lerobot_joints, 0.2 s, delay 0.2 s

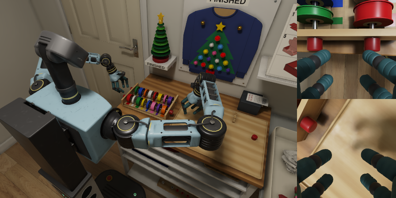R joints 97 70 -97 95 -74 85 -104, 475 -330 102, -2 24 -97, 61 -76 -20, 35, tips 18 -26 131, 19 26 131, -19 26 131, -19 -26 131. L joints 107 50 -117 105 -72 55 -133, 489 139 70, 9 -36 -93, -100 -4 -8, 38, tips 19 27 131, 19 -27 131, -19 -26 131, -19 26 131. Torso joints 639. Base. Camera -218 -510 802, 63 40 -66, 51 -86 -4
{"right_j1.pos": 96.7, "right_j2.pos": 69.9, "right_j3.pos": -96.7, "right_j4.pos": 94.7, "right_j5.pos": -74.4, "right_j6.pos": 84.7, "right_j7.pos": -104.0, "right_grip.pos": 32, "right_thumb_x.pos": 18.4, "right_thumb_y.pos": -25.7, "right_thumb_z.pos": 130.9, "right_index_x.pos": 18.6, "right_index_y.pos": 25.8, "right_index_z.pos": 131.1, "right_middle_x.pos": -18.6, "right_middle_y.pos": 26.4, "right_middle_z.pos": 130.7, "right_ring_x.pos": -18.6, "right_ring_y.pos": -26.3, "right_ring_z.pos": 130.6, "left_j1.pos": 107.1, "left_j2.pos": 50.2, "left_j3.pos": -116.6, "left_j4.pos": 104.7, "left_j5.pos": -71.5, "left_j6.pos": 54.8, "left_j7.pos": -132.6, "left_grip.pos": 34, "left_thumb_x.pos": 18.6, "left_thumb_y.pos": 27.1, "left_thumb_z.pos": 130.8, "left_index_x.pos": 18.6, "left_index_y.pos": -27.4, "left_index_z.pos": 131.3, "left_middle_x.pos": -18.6, "left_middle_y.pos": -26.0, "left_middle_z.pos": 131.2, "left_ring_x.pos": -18.6, "left_ring_y.pos": 26.1, "left_ring_z.pos": 131.2, "t1.pos": 639.5, "forward.pos": 0.0, "left.pos": 0.0, "turn_left.pos": 0.0}

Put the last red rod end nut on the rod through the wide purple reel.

{"right_j1.pos": 99.8, "right_j2.pos": 71.7, "right_j3.pos": -98.0, "right_j4.pos": 87.2, "right_j5.pos": -81.4, "right_j6.pos": 89.3, "right_j7.pos": -71.5, "right_grip.pos": 31, "right_thumb_x.pos": 18.4, "right_thumb_y.pos": -25.8, "right_thumb_z.pos": 130.9, "right_index_x.pos": 18.6, "right_index_y.pos": 25.9, "right_index_z.pos": 131.0, "right_middle_x.pos": -18.6, "right_middle_y.pos": 26.5, "right_middle_z.pos": 130.6, "right_ring_x.pos": -18.6, "right_ring_y.pos": -26.4, "right_ring_z.pos": 130.6, "left_j1.pos": 102.7, "left_j2.pos": 41.0, "left_j3.pos": -112.2, "left_j4.pos": 84.5, "left_j5.pos": -61.1, "left_j6.pos": 63.2, "left_j7.pos": -143.6, "left_grip.pos": 34, "left_thumb_x.pos": 18.6, "left_thumb_y.pos": 27.4, "left_thumb_z.pos": 131.0, "left_index_x.pos": 18.6, "left_index_y.pos": -27.8, "left_index_z.pos": 131.3, "left_middle_x.pos": -18.6, "left_middle_y.pos": -26.9, "left_middle_z.pos": 131.2, "left_ring_x.pos": -18.6, "left_ring_y.pos": 27.0, "left_ring_z.pos": 131.2, "t1.pos": 639.5, "forward.pos": 0.0, "left.pos": 0.0, "turn_left.pos": 0.0}
